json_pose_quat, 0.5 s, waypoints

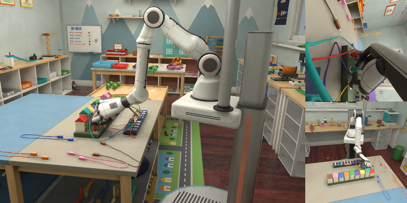R 606 221 803, 69 -10 -71, 33 93 18, 9, tips 24 45 155, 25 89 156, 9 62 100, -14 57 92, -31 56 81. Base. Camera -275 1303 1338, 43 -86 -28, -89 -45 2
{"arm": {"position": [0.606, 0.221, 0.803], "rotation": [0.378, 0.189, 0.906, 0.022], "gripper": 0.009, "thumb": [0.024, 0.045, 0.155], "index": [0.025, 0.089, 0.156], "middle": [0.009, 0.062, 0.100], "ring": [-0.014, 0.057, 0.092], "little": [-0.031, 0.056, 0.081]}, "base": [0.000, 0.000, 0.000]}

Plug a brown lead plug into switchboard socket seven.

{"arm": {"position": [0.562, 0.262, 0.943], "rotation": [0.407, -0.051, 0.897, 0.163], "gripper": 0.008, "thumb": [0.025, 0.046, 0.155], "index": [0.024, 0.089, 0.157], "middle": [0.009, 0.062, 0.106], "ring": [-0.014, 0.057, 0.094], "little": [-0.030, 0.055, 0.085]}}
